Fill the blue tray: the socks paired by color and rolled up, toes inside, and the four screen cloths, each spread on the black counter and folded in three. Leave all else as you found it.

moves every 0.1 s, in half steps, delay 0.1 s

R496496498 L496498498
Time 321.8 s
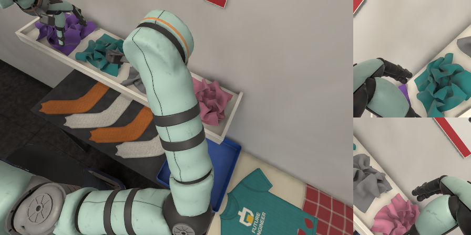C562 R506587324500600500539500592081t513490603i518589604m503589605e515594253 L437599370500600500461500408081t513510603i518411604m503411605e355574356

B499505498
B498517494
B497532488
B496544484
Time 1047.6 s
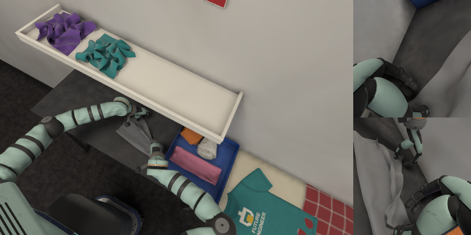C562 R499719318500600507496493600029t512519605i518560606m504561605e550653241 L479738371497600499411497454022t513475603i517442605m503439605e393688331

Li501498501m500501501
L497498497i500498501
Lt501500500i501500500
Lt501494499i500504499m500502499
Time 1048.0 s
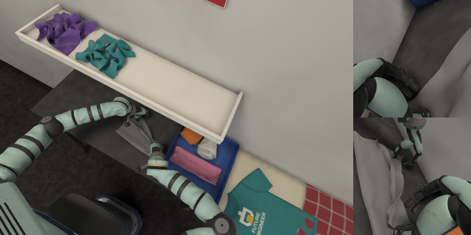C562 R499719318500600507496493600029t512519605i518560606m504561605e550653241 L479738371497600499411497454028t512482605i518442605m503440605e393688331

L496498498t501488497i500508498m500504499
Lt501483495i499512497m500506498
Lt501488497i499508498m500504499
Lm500503499
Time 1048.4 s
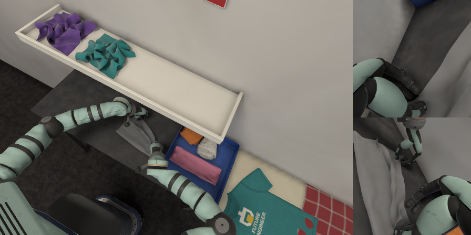C562 R499719318500600507496493600029t512519605i518560606m504561605e550653241 L479738371497600498411496454006t514467601i517452603m503445604e392688331

Lt501493499i500505499m500503500
L497496497t500493498i500506498m500504499
Lt500492497i500507498m500504499
Lt500491496i500508497m500504499
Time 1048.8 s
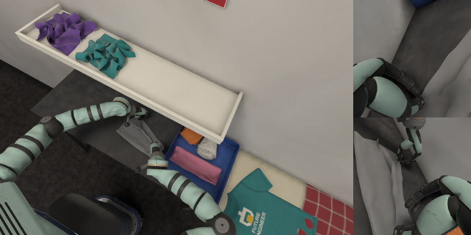C562 R499719318500600507496493600029t512519605i518560606m504561605e550653241 L479738371497600498411496454002t514465601i517452603m504449603e392688331

Lm500503500
L497498497m500503500
Lt500490496i500509497m500503499
L495496497m500503499
Li499510497m500503499
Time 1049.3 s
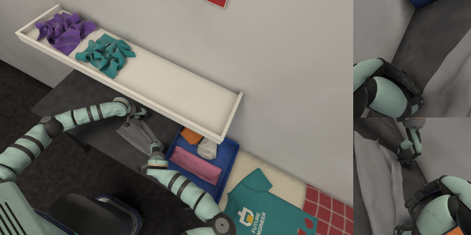C562 R499719318500600507496493600029t512519605i518560606m504561605e550653241 L478738371497600499411496454001t514464601i518452604m503450604e392688331

Lm500504499
Lt500489496
Li500510496
Lt501488495i500511496
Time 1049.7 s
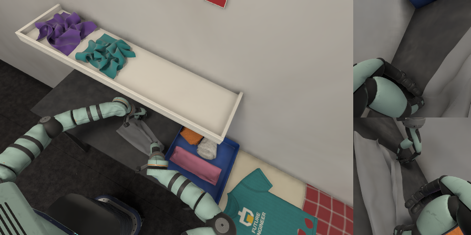C562 R499719318500600507496493600029t512519605i518560606m504561605e550653241 L478738371497600498411496454000t514465602i517453604m503451604e392688331

Lm501504499
Lt501487495
hold
L494490500502496496500i500512496m500505498
L490480498505492493500
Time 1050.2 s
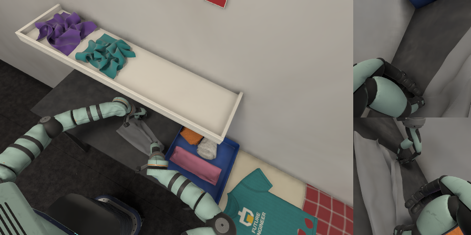C562 R499719318500600507496493600029t512519605i518560606m504561605e550653241 L478738371497600499412497453000t514465602i517453605m504451604e392688331

L489474496504490492500t501486494
L487474497504488492500i498512495m500505498
L482472494505484491500
L476470494508478488500i498512494
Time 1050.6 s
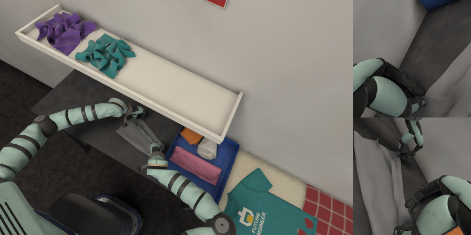C562 R499719318500600507496493600029t512519605i518560606m504561605e550653241 L475732371504600503417505444000t514465603i517453605m504453604e384689332

L474470491508476488500t501485494
L477470491508480491500
L485480494505488496500
L493492498502496499500i499513495
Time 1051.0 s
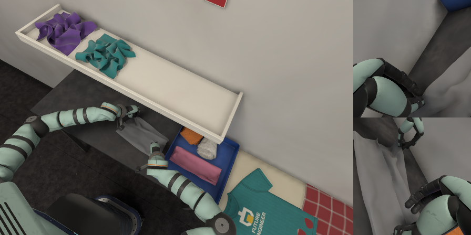C562 R499719318500600507496493600029t512519605i518560606m504561605e550653241 L471727370510599509426514434000t514465603i517453605m504453604e378690332

hold
hold
Lt501485493i501513494
hold
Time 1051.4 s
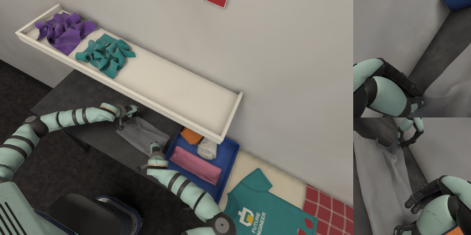C562 R499719318500600507496493600029t512519605i518560606m504561605e550653241 L471727370510599509427514433000t514465603i516454605m504453604e377690332

hold
hold
Li498511496
Lt502489495i498510496
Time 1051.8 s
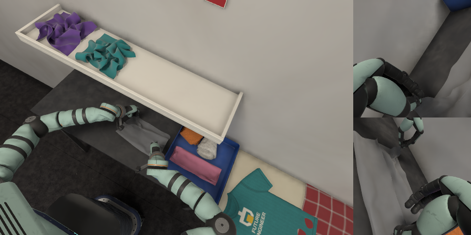C562 R499719318500600507496493600029t512519605i518560606m504561605e550653241 L471727370510599509427514433000t512461601i519457604m504456603e377690332

R502498506500506500500t500499500i500501500m500501500 Lt501504503i500501501m500500502
R509502524498516501500 Li501502500m500501502
R514506538497524500500t500498500i500502500 L499498498t501502503
R518508543499526498500m500501500 Lt501501500m500499500
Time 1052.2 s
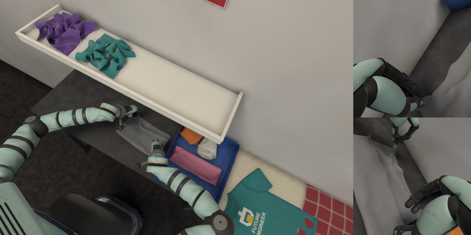C562 R501720323500600506507494600030t512518605i518561606m504561605e548655244 L471727370510599510427514433000t512465604i518456605m504456605e377690332

R518508543500528500500t500498500i500502500m500502500 Lt501491497i499507498m500502499
R516508541500528500500 Lt502483493i498512496m500505498
R518506543499528498500t500498500i500502500m500502500 Lt503481491i498514494m500506497
R518506543499526498500 Lt503483492
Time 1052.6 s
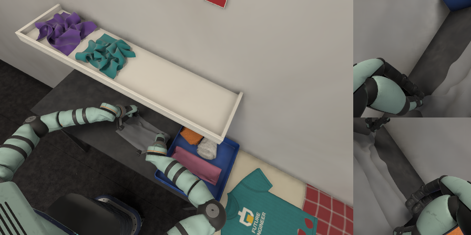C562 R505723331501600505525495597034t512517605i518562606m504563605e545657250 L471727370510599509427514433000t511462603i517457606m503457604e377690332

R516506541500526500500t500498500i500502500m500501500 Li499514493m501505497
R516506541500528500500e470506539 Li497510495m501505498
R514504532500522500500 Lt503487494
R507500515
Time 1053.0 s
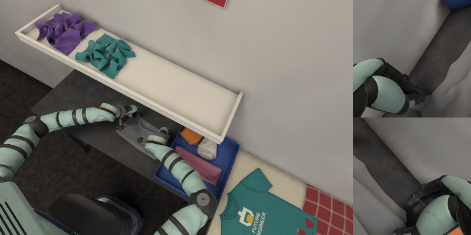C562 R509725341501600503544497590037t512515605i518564606m504564605e539658258 L471727370510599509427514433000t511458602i517462604m504456605e377690332

R500498503502504499500
Li501509496
hold
R504504499t501502500i500498500m500499500
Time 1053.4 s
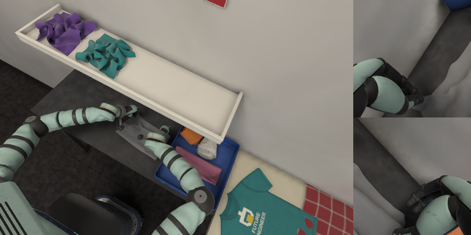C562 R509725342502600503547496588037t512515604i518565606m504564605e537659260 L471727370510599509427514433000t510458602i517462604m504455606e377690332

R512518505498500501500t501507499i500496499m500498499
R516528510t501505500i500495500m500495500
R517530511498500501500i500497500m500498500
R515528508t500499500i500499500
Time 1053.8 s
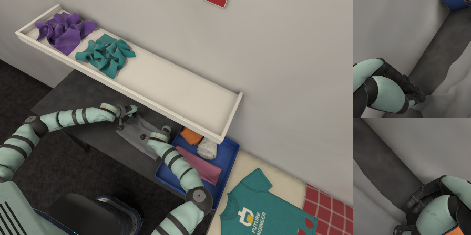C562 R512731344501600502547498588028t513520604i518560605m504561605e536663260 L471727370510599509427514433000t511458602i518463604m504456605e377690332

R508520504500500500500t500501500i500498500m500499500
R502514499t500507498i500495499m500497499
R499514498498498501500t500501500i500499500m500499500
R500514500t500499500m500499500
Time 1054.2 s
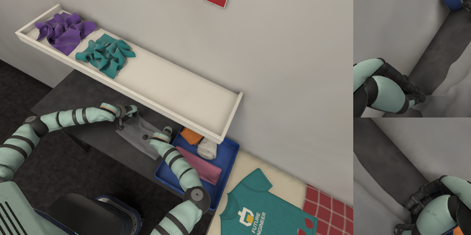C562 R514736345500600501546499589022t513523603i518557605m504559605e535666261 L471727370510599509427514433000t511458602i518463604m504456605e377690332

R500514500
R499510498
hold
R500498497i500501500
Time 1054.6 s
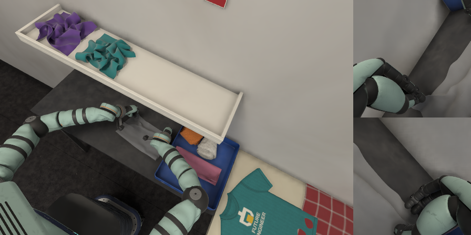C562 R514738345500600501546499589026t513520604i518558605m504559605e535667261 L471727370510599509427514433000t511458602i518463604m504456605e377690332

Rt500501500i500499500m500498500
R499498498497502500500t500502500i500498500m500499500
Rt500508499i500494499m500498500
R499498498500500500500t501514497i500491498m500496499
Rt501514496i500490497m500495498
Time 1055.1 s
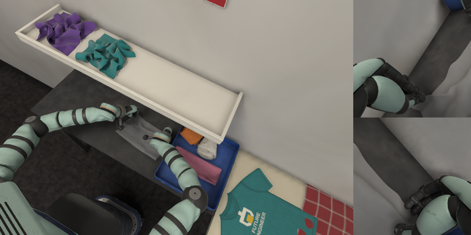C562 R514738345500600500547500588023t513522604i518557605m504558605e534667262 L471727370510599509427514433000t511458602i518463604m504456605e377690332

R500498497t501512497m500495499
Ri499495499m500496499
Rm500497500
Rt500503499i500497500m500497500
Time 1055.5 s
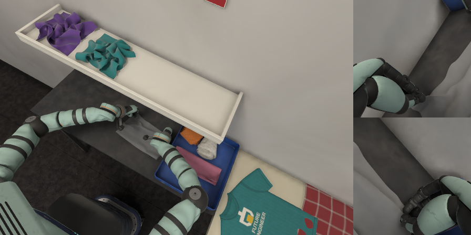C562 R514738345500600500547500588001t514536601i518547602m504552603e534667262 L471727370510599509427514433000t511458602i518463604m504456605e377690332

Rt500503499i500496499m500497500
Rt500504499i500496499m500497500
Rt500504499i500496499m500497500
Rt500505499i500496499
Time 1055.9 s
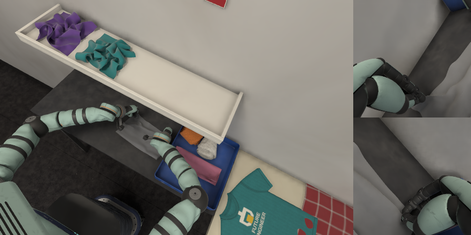C562 R514738345500600500547500588000t514538601i517546603m504548603e534667262 L471727370510599509427514433000t511458602i518463604m504456605e377690332

Ri500495499m500498500
Rt501506498i500494498m500498499
Rm500498499
Rt501506498i499494498m500498500
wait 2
Rt501506498i500493498m500498500
Rt502507497
R500498500m500498499
Rt502508497i499492497m500498499
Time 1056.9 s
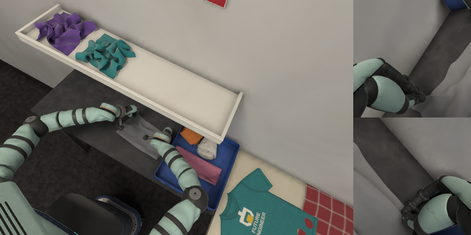C562 R514738345500600500547500588000t513539602i518545604m504544604e534667262 L471727370510599509427514433000t511458602i518463604m504456605e377690332

hold
hold
R496488493506500498500 L495494494502494499500
R495478488510500494500 L489490491505488496500
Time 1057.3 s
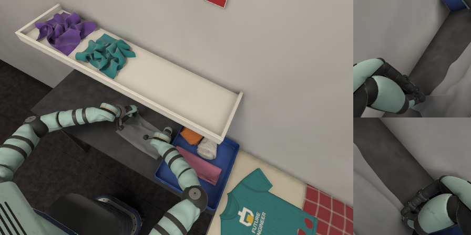C562 R514738345500600500547500588000t513539602i518544604m504544603e534667262 L471727370510599510427514433000t511458602i518463604m504456605e377690332

R494472487512500493500 L487488488506486495500
R493472485513500494500 L487490488506486495500
R489476478515500493500e512494487 L484490484506486495500e488508495
R487480472518500490500e511498485 L482492481508486494500
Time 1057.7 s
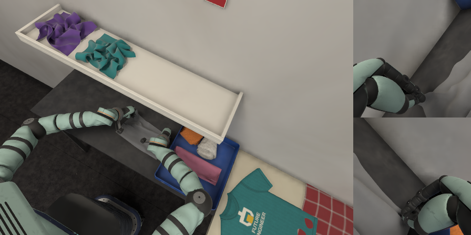C562 R513733343505599510546488588000t513539602i518544604m504544603e537666259 L468725368513598515435520426000t511458602i518463604m504456605e374693331

R484480472519500489500t500497503i500498501m500498502 L482492479509488492500
R484482472518500490500 L483490480508488494500
R490488482512500495500t500499502i500497500 L490492488505492496500
R498494494504500499500t501503499i499495498m500499499
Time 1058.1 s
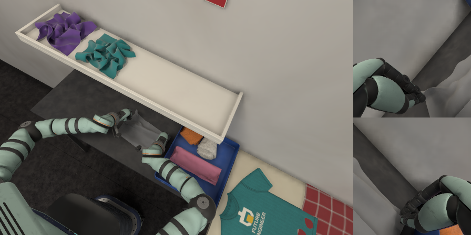C562 R510729338512596524545473585000t512536604i518545606m504543605e540666255 L465724364516596522444527422000t511458602i518463604m504456605e370696328

Rt501511496i499491497m500496498
R499498498t502517493i499487495m500494497
hold
Rt502514494
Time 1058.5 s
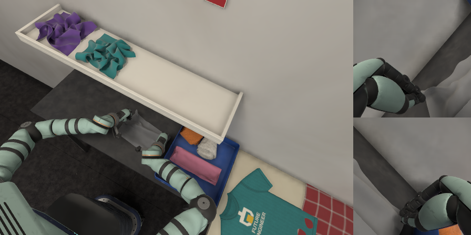C562 R510729338513596524545473585000t512538604i520541605m503541605e541667254 L465724364516596522444527422000t511458602i518463604m504456605e370697328

Rt501503499i497499499m500499499
R497496497t501501500m501499500 L497496497
hold
Rt503512495i497492496m501495497
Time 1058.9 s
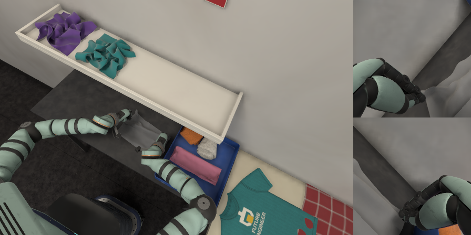C562 R509729337513596524545473585000t511541603i519541605m503543606e541667254 L464724364516596522444527422000t511458602i518463604m504456605e370697328

Rt503511496i498492497m500494497
Rt503510496
Rt503508497i500493498m500495498
Rt503504498i500496498m501496498
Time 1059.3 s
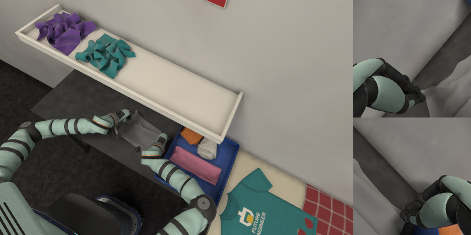C562 R509729337513596524545473585000t510542603i518540605m502542605e541667254 L464724364516596522444527422000t511458602i518463604m504456605e370697328

Rt503500500i500499499m501498499
Rt502496502i499502501m501500500
Rt502499500i499501500m501499499
R498496501497500500500t502499500i500502500m500499499 L502496499497498503500t504490495i498506497m500506497
R498492504491500505500t502495500i500505501m500503499 L502496499492498506500t503499499i499499499m500501498
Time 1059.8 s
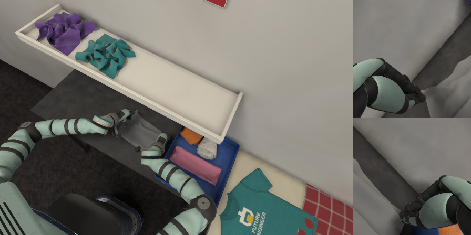C562 R509729337513596524545473585000t510539604i518540605m503543606e540667255 L464724364516596522444527422000t511458602i518463604m504456605e370696328

R498488507488500507500t502494501i500507501 L501496502489498509500t502509502i500491502m500497500
R498486507487500506500t502488501i501512501m500507499 L501496502486498509500t503518503i501484502m500493500
R497486505485500507500t503493501i500504499m500503500 L501496502486498509500t503512503i501489502m500496500
R498486507485500507500t502491500i500511500m500507500 L501496502488498507500t503516503i500487502m500492500
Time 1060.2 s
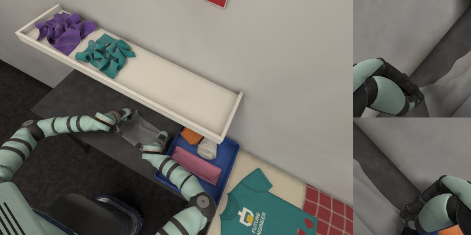C562 R509727339508599515546483587002t511532604i518545606m503547605e539663257 L465724364509599513444516419001t511466603i518454605m504451605e374694330

R498486507485500507500t501497501i500505500m500503501 L501496502488498507500t501505501i500496500m500497500
R497486505485500507500t500492500i500510500m500508500 L501496502488498510500t500508500i500492500m500492500
R497490503490500506500t500489500i500511500m500511500 L501496502491498508500t500511500i500489500m500489500
R498492501t500485500i500515500m500514500 Lt500514500i500486500m500487500
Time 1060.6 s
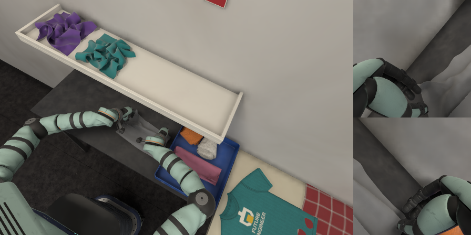C562 R508725340502600504546495588015t512525605i518553605m503554605e538660259 L465724365503600504444505417019t513476605i518445605m504445605e378692331

Rm500512500e497494505 L499496498498500501500m500490500
Lt500506500
hold
Ri500501500
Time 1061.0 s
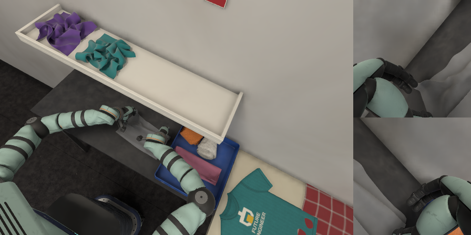C562 R508725341502600503547497588041t512513605i518566605m503566605e538659259 L465724365502600503444503417042t513488605i518433605m504433605e378692331

R499500498m500499500 L502498499t500499500i500501500m500501500
R504510499 L507504505500502500500
R508520501498500501500t500501500i500499500 L512512514500504500500t500498500i500502500m500502500
R511524501 L514516520498506501500t500494500i500502500m500501500
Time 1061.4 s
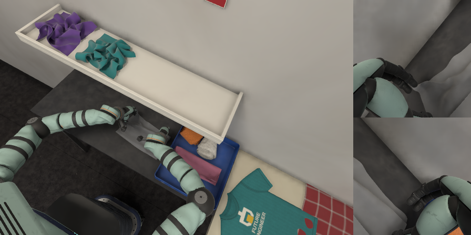C562 R509727341501600503547497588042t512512605i518567605m503567605e537660259 L466725366501600503444503418042t512487605i518433605m504434605e379692331

R513526503498500501500 L517516520498506501500t500498500i500502500m500502500
R511526504m500499500 L517516517500506500500t500496500i500503500
R510524502 L514516517500506500500t500501500i500502500m500502500
R504518499500500500500 L509512511i500501500
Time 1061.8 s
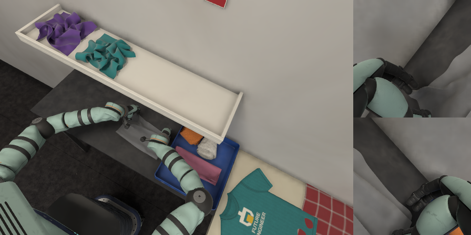C562 R512734342500600501547499588041t512512605i518566605m503566605e537664259 L470730371501600501439501421035t513484605i518436605m504436605e384691331

R500512497 L504506505
R500510497 L501504502
R499510498 L501506502
R499510498 L501506502
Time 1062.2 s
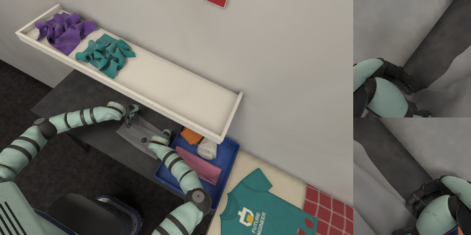C562 R512737342500600501547499589041t512512605i518566605m503566605e537666259 L471732372501600501439501421036t512485605i518436605m504436605e385692331

R499510498t500498500i500502500m500503500 L501504502
R500504500 L500502500
R501504502t501497500i500503500m500503500
R503504503t501495500i500504500m500504500
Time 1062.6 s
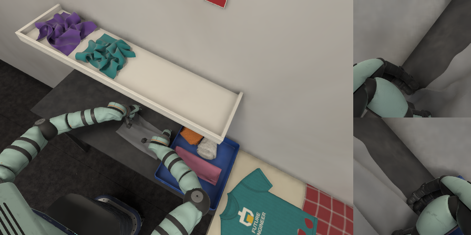C562 R512738342500600501547499588043t512512604i518567605m503568605e536667260 L471733373501600501439502421036t512485605i518436605m504436605e386692330

R503504503i500503500
R501504504t501493500i500506500m501507500
R501504504t501495500i500504500
R503504503t501492500i500508500m501509501
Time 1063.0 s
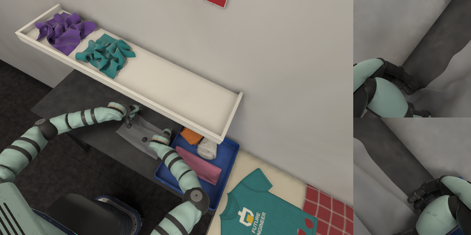C562 R513738343500600501547499589053t512506604i518572605m503572605e535668260 L471733373501600501439502421036t512485605i518436605m504436605e386692330

R503504503t502494500i500505500
R501504502t502492499i500507499m500508500
R500502500i500502500
R500498500t501495500i499500500
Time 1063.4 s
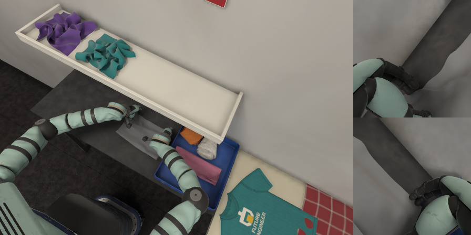C562 R513738344500600501547498588066t513500604i518579605m504578605e535668261 L471733373501600501439502421036t512485605i518436605m504436605e386692330

R500492500t501497500i500498500
R500486497t500499500
R500482497t500508501i500497500m499498500
R500482500t500520501i500491501m500493500
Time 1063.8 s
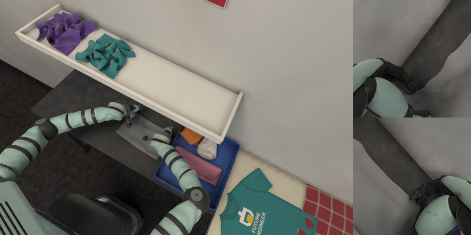C562 R514737345500600501547499589070t514497604i518577605m504582605e535667261 L472733373501600501439501421036t512485605i518436605m504436605e386692330

R500486503t499506500i500494500m500495500
R502488506t499504500i500495500m500491501
R504488505t499502499i500497499m500493500
R503488503i500495500m500488500
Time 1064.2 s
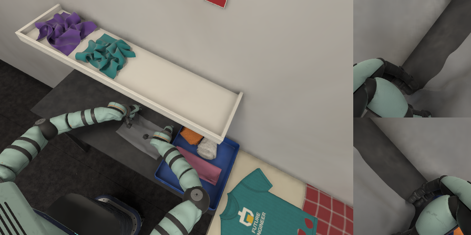C562 R514734346500600501547499588053t513507605i518570605m504574605e535666261 L471733373501600501439502421036t512485605i518436605m504436605e386692330

R501488504t500504500i500495500m500495500
Rt500505500i500495500m500495500
R500494500m500497500
Rt500504500i500497500m500498500
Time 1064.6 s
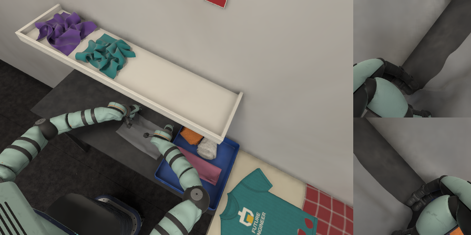C562 R514733347500600501547499589041t513512604i518565605m504566605e535665261 L471733373501600501439502421036t512485605i518436605m504436605e386692330

Rt501512498i500492499m500495499
R500500497t500501500i500499500m500499500 L499498498m500499500
R501514504502500499500i500502500e489508509 L500510503502496499500
R503526510 L501522507502494499500
